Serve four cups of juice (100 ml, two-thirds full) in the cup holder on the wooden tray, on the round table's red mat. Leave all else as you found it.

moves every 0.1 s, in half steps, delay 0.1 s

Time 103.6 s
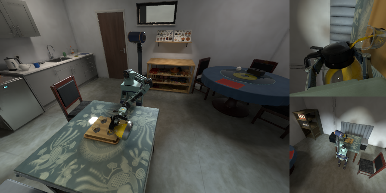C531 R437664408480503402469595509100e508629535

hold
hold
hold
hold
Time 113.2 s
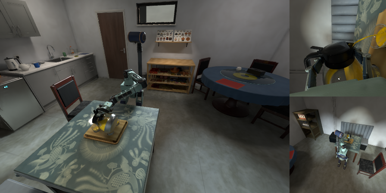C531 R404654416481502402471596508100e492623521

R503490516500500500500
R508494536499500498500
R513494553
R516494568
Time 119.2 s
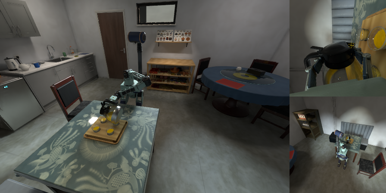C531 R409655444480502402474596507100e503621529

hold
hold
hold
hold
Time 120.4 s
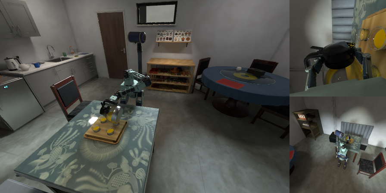C531 R409655444480502402474596507100e503621529

R472466506505512515500
R468462506507516519500
R463458506506518523500
R459462508506518523500
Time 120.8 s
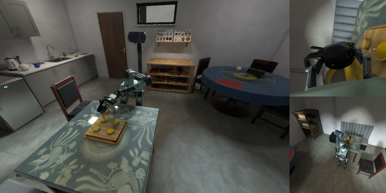C531 R403649444471503404460591515100e505620532

R457466507509518524500
R459470508511518524500
R459474508513516523500
R459478508513516525500
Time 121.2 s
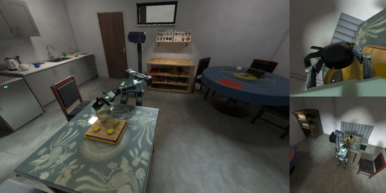C531 R394642445457504410445578529100e507622533

R459482508513518525500
R459484508515518524500
R459488508517518523500
R458492508516518521500
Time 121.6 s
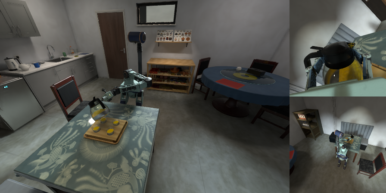C531 R384638447443505418435558549100e506627533

R459496508516518521500
R459500508518516520500
R460504509520516519500
R458508510523518520500
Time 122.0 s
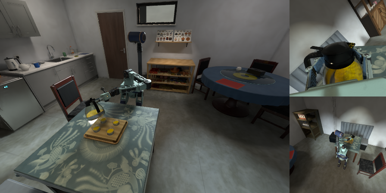C531 R376638448433505426434541563100e505632532

R459510508523518520500
R459512508524516518500
R460514509523516516500
R458516508522518514500
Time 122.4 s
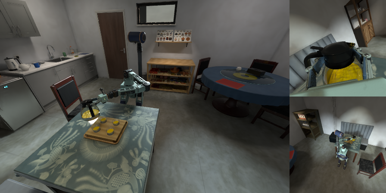C531 R367641449422506437439517577100e501637529

R451520509520522511500
R446524512517524508500
R438530513511528504500
R433532511506530499500
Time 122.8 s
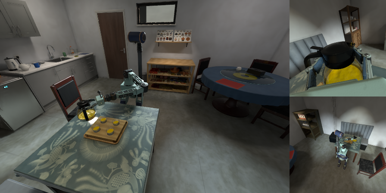C531 R356646451412506453453498588100e495638525

R428534511504532498500
R429536513501532497500
R437538511501530497500
R449536508499522498500
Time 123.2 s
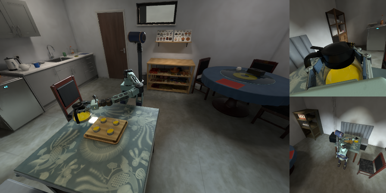C531 R340655453403507477476495597100e481635516

R466534507498514496500
R480532505499508498500
R495526502500504500500e486536502
R498522501e494534505
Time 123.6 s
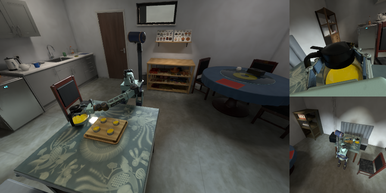C531 R332663454401508490489495599100e470637512

R502512499e496516502
R501508502e498508501
R501502502501500502500e501504502
Re497498497
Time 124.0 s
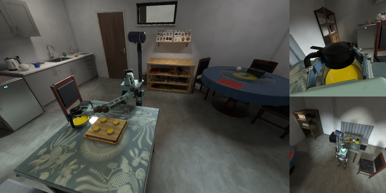C531 R331668454401508491490495599100e469642513

hold
hold
R501488502
R503478501
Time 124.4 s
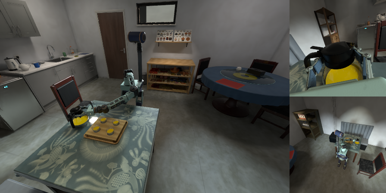C531 R331668454401508491490494599100e469642513

R508468498500496500500
R519462498498494501500
R533456496499492503500
R545452493501488502500
